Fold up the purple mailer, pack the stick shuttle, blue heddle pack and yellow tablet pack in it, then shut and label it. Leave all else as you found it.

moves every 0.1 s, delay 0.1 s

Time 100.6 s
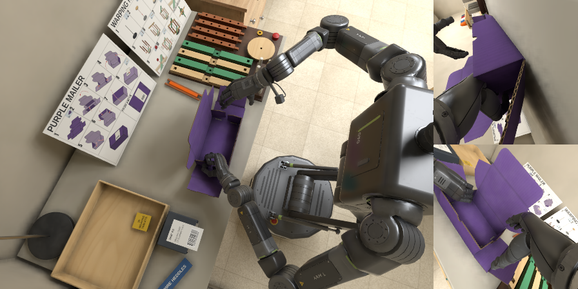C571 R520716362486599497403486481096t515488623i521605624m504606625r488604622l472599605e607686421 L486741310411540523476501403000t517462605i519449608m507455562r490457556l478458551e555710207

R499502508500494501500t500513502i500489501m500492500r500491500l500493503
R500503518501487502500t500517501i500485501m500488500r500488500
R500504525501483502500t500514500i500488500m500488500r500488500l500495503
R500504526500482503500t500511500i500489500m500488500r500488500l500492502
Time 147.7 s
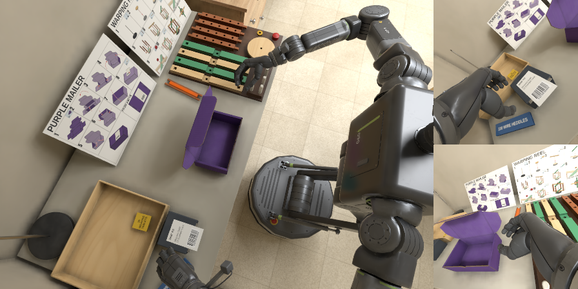C571 R525710379457555428414500551026t515527624i521567625m504568625r487568621l472570609e642681427 L469714220489599507577513438054t515488624i521419625m504419625r488418622l472417609e563665171

L483528467493505490500
L486538473494504492500
L489543479e486518515
L493537485
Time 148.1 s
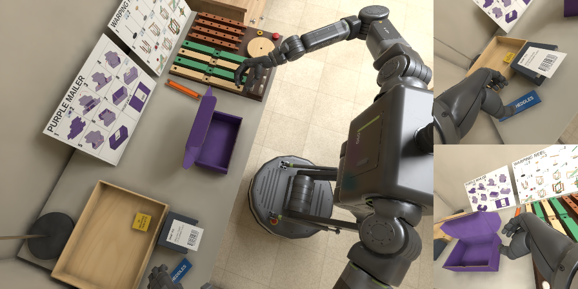C571 R525710380457555428414500551026t515527624i521567625m504568625r487568621l472570609e642681427 L463730207501600501574500433054t515488624i521419625m504419625r488418622l472417609e555675179

L497519492
hold
hold
hold
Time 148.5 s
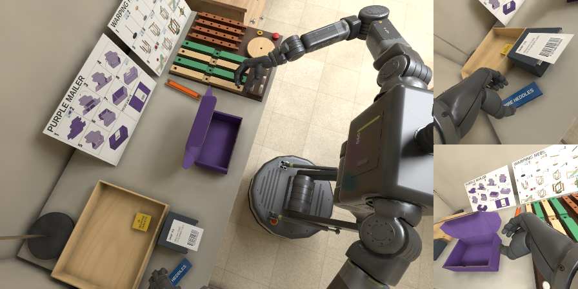C571 R525710379457555428414500551026t515527624i521567625m504568625r487568621l472570609e642681427 L462735205500600500574500433054t515488624i521419625m504419625r488418622l472417609e554677180

hold
L500521499t500499500i500501500m500501500r500501500
L499541498
L499538500
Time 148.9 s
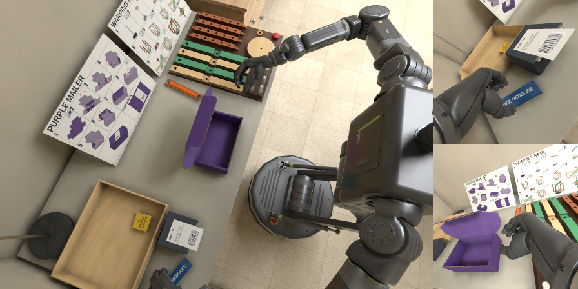C571 R525710380457555428414500551026t515527624i521567625m504568625r487568621l472570609e642681427 L462744205500600500574500433053t515487624i521419625m504419625r488419622l472417609e553681182

L499520500
L501508500
L501501500
hold
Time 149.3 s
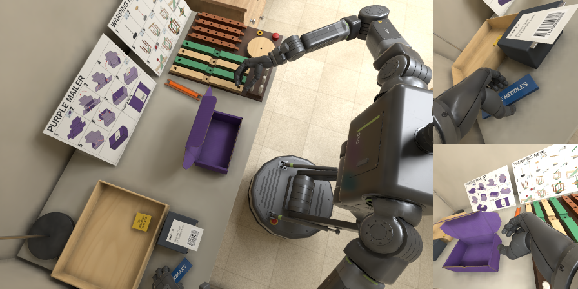C571 R525710380457555428414500551026t515527624i521567625m504568625r487568621l472570609e642681427 L462749205500600500574500433052t515486624i521419625m504420625r488419622l472417609e553684184

Lt500498500i500503500m500502500r500503500l500502500
Lt500492500i500509500m500508500r500508500l500507500
Lt500488500i500512500m500512500r500512500l500511500
Lt500489500i500512500m500512500r500512500l500511500
Lt500498500i500502500m499500500r500505500l500506500
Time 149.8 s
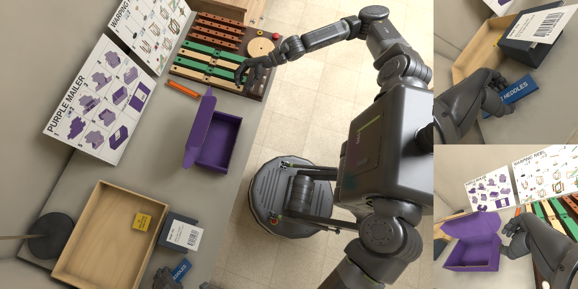C571 R525710380457555428414500551026t515527624i521567625m504568625r487568621l472570609e642681427 L462749205500600500574500433037t515480625i521428626m504428625r488429622l472426610e553684184

Lt501490498i500503499m500500499
Lt501480495i500506498m500502498r500502499
Lt501478494i500509497m500504498r500503499
Lt501478494i500512497m500507498l500501500
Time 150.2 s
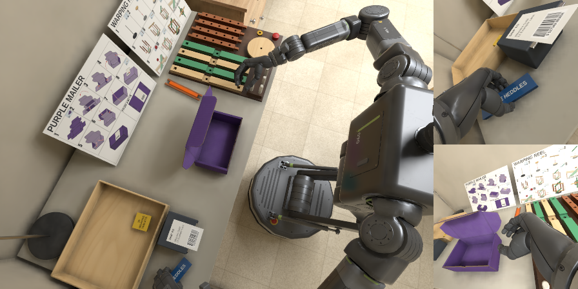C571 R525710380457555428414500551026t515527624i521567625m504568625r487568621l472570609e642681427 L462749205500600500574500433035t516478624i521428625m504428625r488429622l472430610e553684184

Ll500503500
hold
Lt500479495
hold
L501499501
L501490500
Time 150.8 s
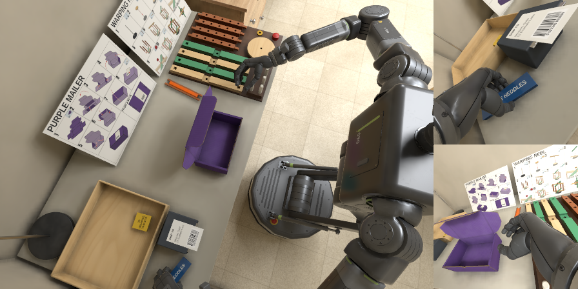C571 R525710380457555428414500551026t515527624i521567625m504568625r487568621l472570609e642681427 L462749205500600500574500433035t516478624i521428625m504429625r487429622l472432610e553684184

L500477500
L500461501
L501451504
L503447507
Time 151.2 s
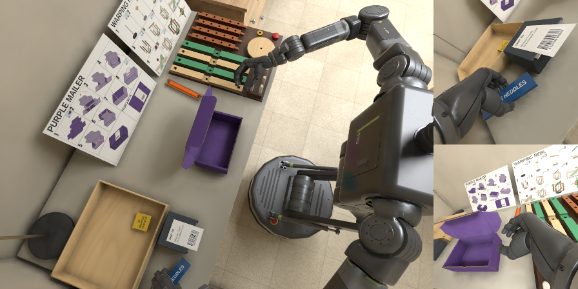C571 R525710379457555428414500551026t515527624i521567625m504568625r487568621l472570609e642681427 L462735205500600500574500433035t516478624i521428625m504429625r487430622l472432610e554677180

L505450513
L510464527500498500500e504482491
R500500501 L515479540500496500500
L518490547501495500500t499479495i499512498m501506499
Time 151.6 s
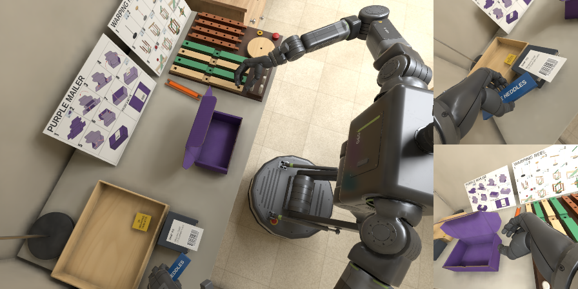C571 R525710380457555428414500551026t515527624i521567625m504568625r487568621l472570609e642680427 L466719216500600499576500435035t516478624i521428625m504429625r487430622l472432610e556670176

L518497549501494499500
L518499550500494499500
L518499549500494500500
L519499549501494500500
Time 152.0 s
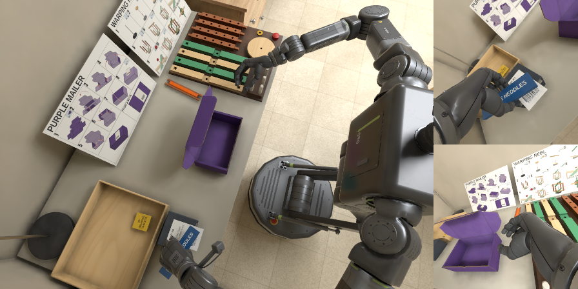C571 R525710380457555428414500551026t515527624i521567625m504568625r487568621l472570609e641681427 L473719237500600499581500442035t515478624i521429625m504429625r487429622l472432610e556672177

L519500549501494500500
L519499549500494500500
L518499550500494500500
L518499549500495500500
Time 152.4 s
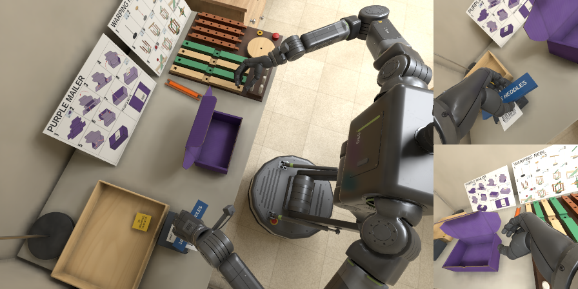C571 R525710380457555428414500551026t515527624i521567625m504568625r487568621l472570609e641681427 L482719258500600500586500450035t515478624i521429625m504429625r487429622l472432610e550679184

L518500549500495500500
L519500549500494500500
L519499548500494500500e479517536
L518499548500494500500
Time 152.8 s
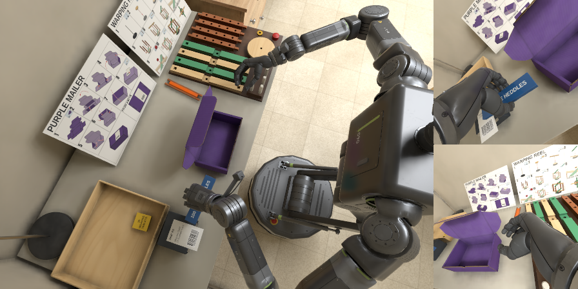C571 R525710380457555428414500551026t515527624i521567625m504568625r487568621l472570609e641681427 L489719279500600500590500457035t515478624i521429625m504429625r487429622l472432610e542687197

L518499549500494500500
L518501549500494500500
L516502549500495500500
L513504550500495500500
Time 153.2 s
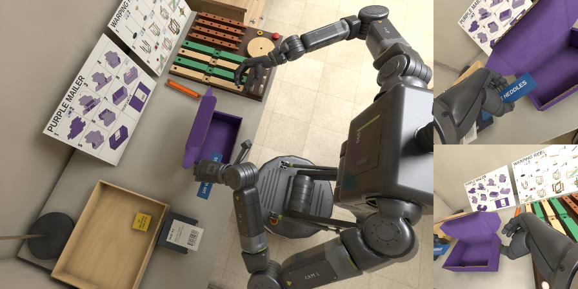C571 R525710380457555428414500551026t515527624i521567625m504568625r487568621l472570609e641681427 L497720301500600500594500465035t515478624i521429625m504429625r487429622l472432610e534695218

L511505550500494500500e490508552
L511507549500495500500
L510507549500497500500
L509508549501498500500
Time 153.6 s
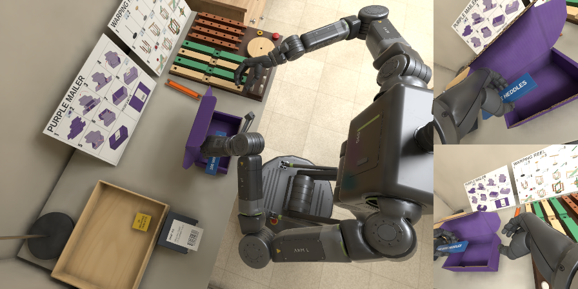C571 R525710380457555428414500551026t515527624i521567625m504568625r487568621l472570609e641681427 L501723323501600499596499472035t515478624i521429625m504429625r487429622l472432610e531698240

L509507546
L506504528
L502500509t499479494m500506498r501504499
hold
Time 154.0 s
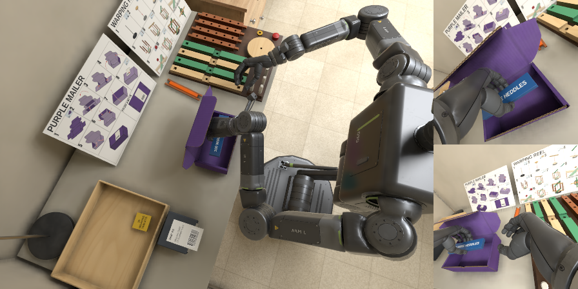C571 R525710380457555428414500551026t515527624i521567625m504568625r487568621l472570609e641681427 L503725336500600500596499473035t515478624i521429625m504429625r488429622l472432610e532699253

hold
L501499498
hold
L501510499
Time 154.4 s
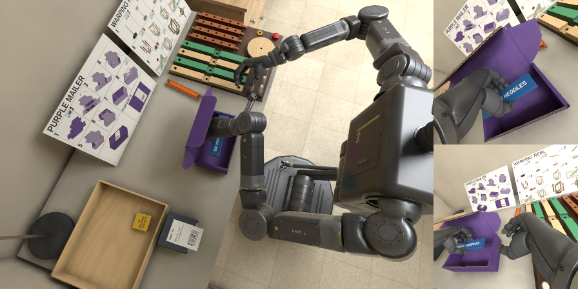C571 R525710380457555428414500551026t515527624i521567625m504568625r487568621l472570609e641681427 L503725336500600500596500473035t515479624i521429625m504429625r488429622l472432610e532699253

L500528498500501500500e505508493
L500541497500502500500
L500545497500503500500
L501536497
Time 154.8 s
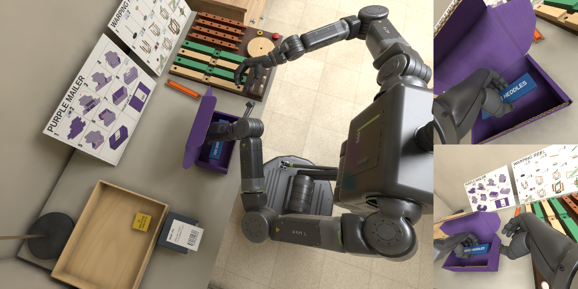C571 R525710380457555428414500551026t515527624i521567625m504568625r487568621l472570609e641681427 L503741336501600500595499470035t515479624i521429625m504429625r488429622l472432610e536704250

L501520498
L501510499
L501507499
L500505499t500489498i500506499m500503499r500502499
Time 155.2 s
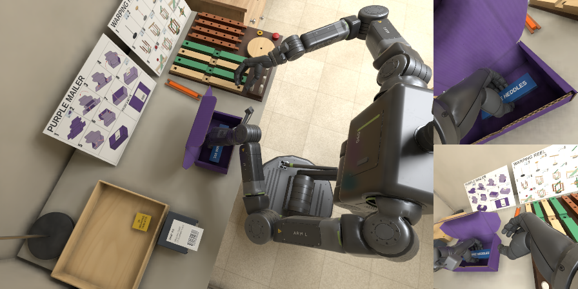C571 R525710380457555428414500551026t515527624i521567625m504568625r487568621l472570609e641681427 L503748335500600500595499470035t515479624i521429625m504429625r488429622l472432610e538706249

Lt499500500i500501500m500501500r500501500
Lt500501500i500499500m500499500r500499500l500499500
L500501499500500500500t500501500i500497500m500498500r500498500l500498500
Lt500501500i500496500m500497500r500497500l500497500
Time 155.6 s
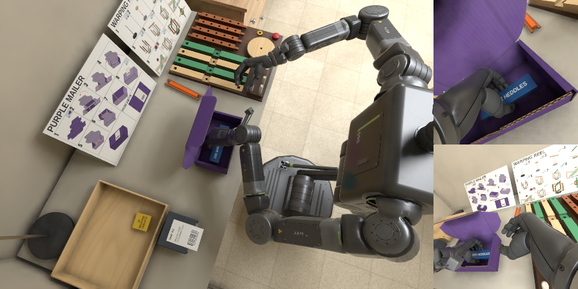C571 R525710380457555428414500551026t515527624i521567625m504568625r487568621l472570609e641681426 L503748335500600500595500470039t515482624i521428625m504428625r488429622l473432610e538706249

Lt500501500i500496500m500496500r500496500l500496500
Lt501504500i500493500m500495500r500493500l500491500
Li500493500r500495500l500490500
Lt501505500i500494500
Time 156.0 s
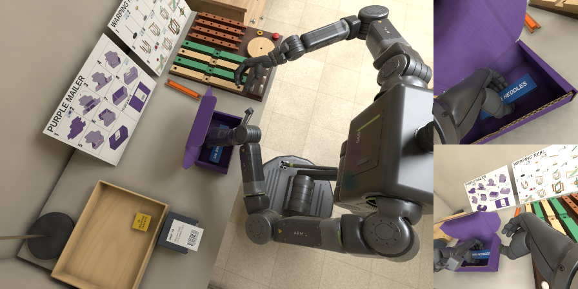C571 R525710380457555428414500551026t515527624i521567625m504568625r487568621l472570609e641681427 L503748336500600500595500470046t515483624i521422625m504423625r488422622l473422610e538706249

hold
L501493499
L501480499
L500468499t500499500i500502500e490488502
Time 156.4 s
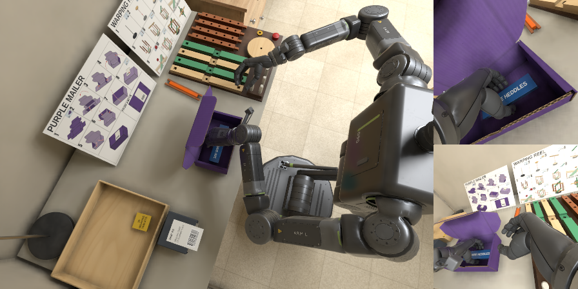C571 R525710380457555428414500551026t515527624i521567625m504568625r487568621l472570609e641681427 L503745336500600500595500470051t515487624i521419625m504422625r488422622l473419610e537706249

L500465499e489486502
L500462495t500505500i500496500m500493500r500493500l500493500e489486501
L501456489t499510500i500490500m500488500r500488500l500489499e489485497
L500458476e489487485
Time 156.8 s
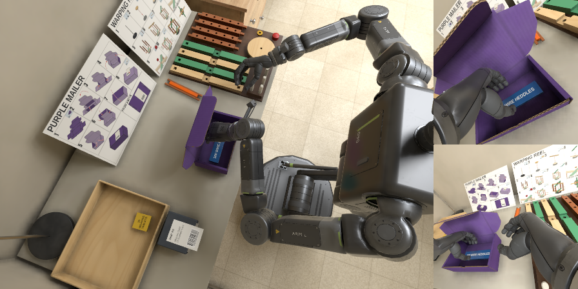C571 R525710380457555428414500551026t515527624i521567625m504568625r487568621l472570609e641681427 L503728334500600500595500470060t515490624i521416625m504416625r488415622l472412609e533699249

L496471461500500501500t500506500l500496499e493491470
L493484451500499501500e498495458
L491492447500499501500
L491496447
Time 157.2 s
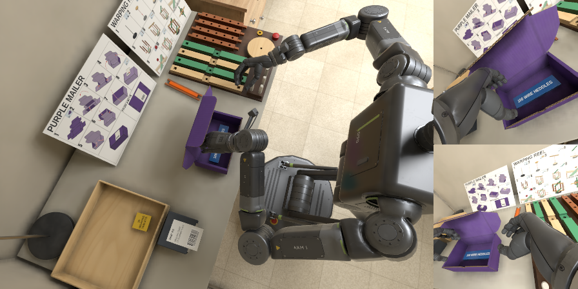C571 R525710380457555428414500551026t515527624i521567625m504568625r487568621l472570609e641681427 L501720315498600500596502470071t515496624i521411625m504410625r488410622l472408608e532697232

L490496448500499501500
L484496450
L475497454500499501500
L466498461e507485467
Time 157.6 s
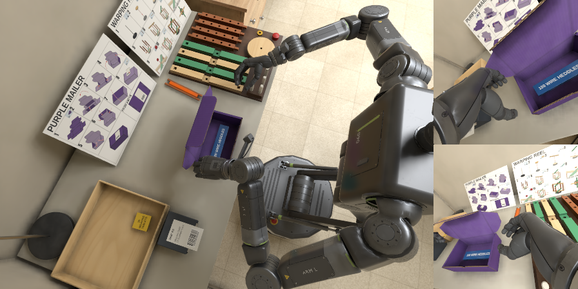C571 R525710380457555428414500551026t515527624i521567625m504568625r487568621l472570609e642681427 L494718294497600501596503472071t515496624i521411625m504410625r488410622l472408608e536694212

L458499469501499501500
L453499473
L453499476500499501500
L452499476500499502500
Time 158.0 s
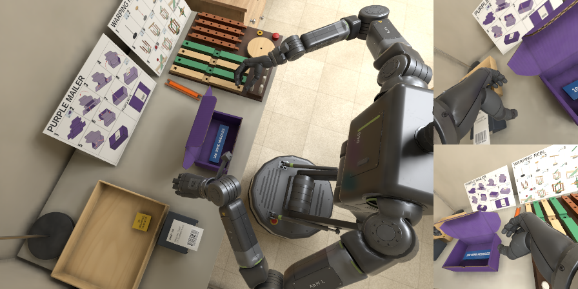C571 R525710380457555428414500551026t515527624i521567625m504568625r487568621l472570609e642680426 L474718282496600501596504473071t515496624i521411625m504410625r488410622l472408608e536688206

L453499476
L453499475501499502500
L453499476501499502500
L454499476500499502500
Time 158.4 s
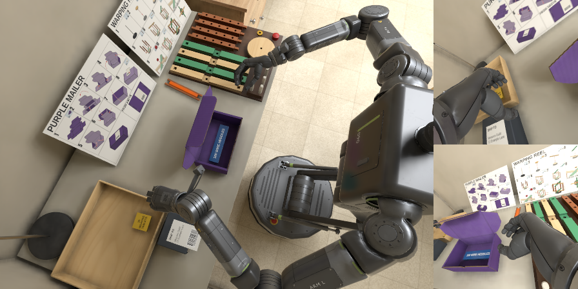C571 R525710380457555428414500551026t515527624i521567625m504568625r487568621l472570609e641680427 L454718271494600502596506474071t515496624i521411625m504410625r488410622l472408608e534685207

L454499476500499502500
L455504476500499502500
L458512475500499502500
L468524476
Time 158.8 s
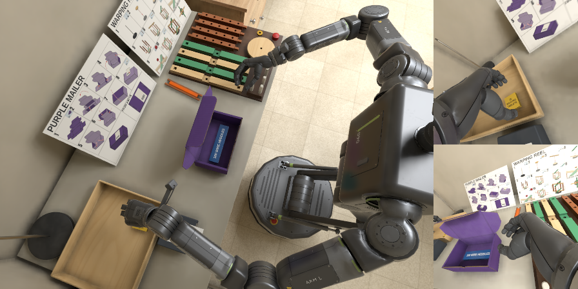C571 R525710380457555428414500551026t515527624i521567625m504568625r487568621l472570609e642680426 L434721260493600502597508475071t515496624i521411625m504410625r488410622l472408608e529682214

L482537478
L493535484
L499518492
hold
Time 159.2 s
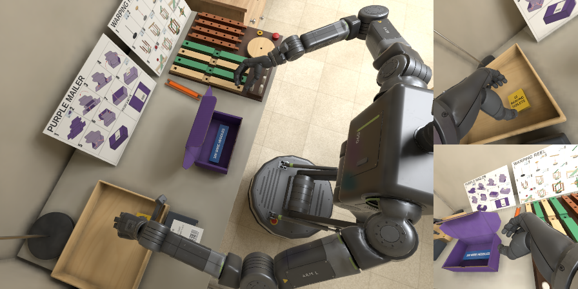C571 R525710380457555428414500551026t515527624i521567625m504568625r487568621l472570609e642680427 L429733253492600502596508475071t515496624i521411625m504410625r488410622l472408608e529685217

L501499500
hold
L500512499t500501500i500498500m500499500r500499500l500499500
L499533497
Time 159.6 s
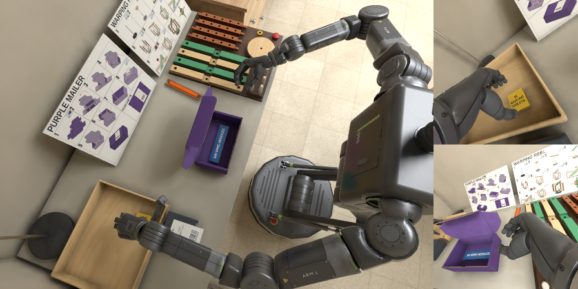C571 R525710380457555428414500551026t515527624i521567625m504568625r487568621l472570609e642680426 L429735253491600502596509475072t515497624i521410625m504410625r488410622l472408608e529686218

L500540497i500499500
L500528498
L500513499
hold
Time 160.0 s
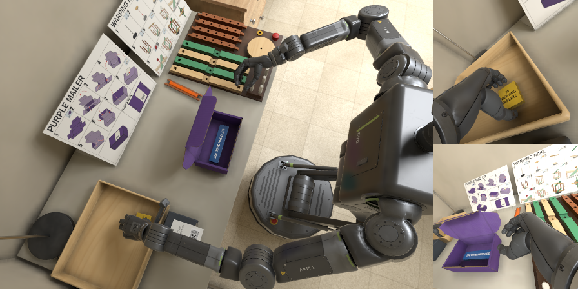C571 R525710380457555428414500551026t515527624i521567625m504568625r487568621l472570609e641680427 L428747252492600502596509475074t515499624i521409625m504410625r488409622l473409608e529689223

L502505499500500500500t500496500i500503500m500503500r500502500l500503501
Lt500491500i500509500m500508500r500508500l500509501
Lt500487500i500512500m500512500r500512500l500512500
Lt500486500i500511500m500511500r500512500
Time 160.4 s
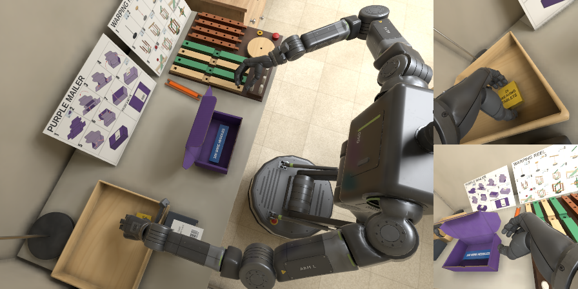C571 R526710380457555428414500551026t515527624i521567625m504568625r487568621l472570609e641680427 L429747252492600502597508475064t515496624i521417625m504417625r488416622l473418610e529689223

Lt500486500i500505500m500505500r500505500l499502499
Lt501497500i500501500m500499500r500505500l499502500
Lt501489500i500503500m500501500
Lt501481499i500508499m500504499r500502500
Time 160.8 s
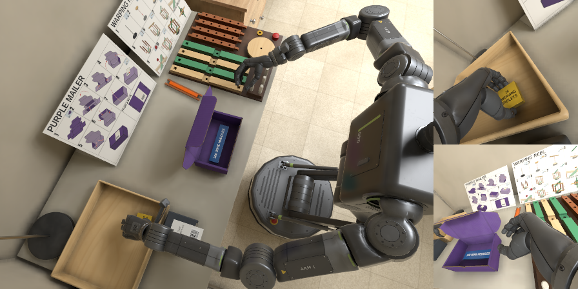C571 R526710380457555428414500551026t515527624i521567625m504568625r487568621l472570609e641680427 L429747252492600502597508475057t515493624i521422625m504421625r488423622l472422609e529689223

Lt502475498i500510499m500505499r500503499
Lr500504499
Lt502474497i500511498m500506499l500503500
Li500512498
